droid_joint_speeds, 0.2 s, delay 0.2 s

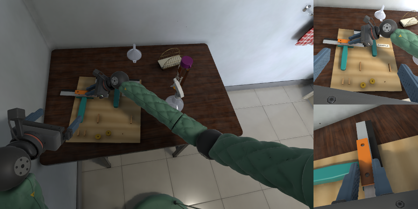R joints 22 7 -24 70 -123 48 -55, 873 11 63, 44 69 -58, 84 -54 0, 21. L joints -1 11 -5 133 -144 78 -20, 627 141 365, 62 -54 -57, -65 -76 0, 110. Torso joints 927. Base. Camera 307 61 906, 34 -34 -88, -53 -84 12

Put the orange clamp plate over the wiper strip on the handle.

[-0.01, -0.02, 0.00, -0.09, 0.06, -0.08, -0.09, 1.00, 0.00, 0.00, 0.00, 0.00, 0.00, 0.00, 0.00, 0.00, 0.000, 0.000, 0.000, 0.00]
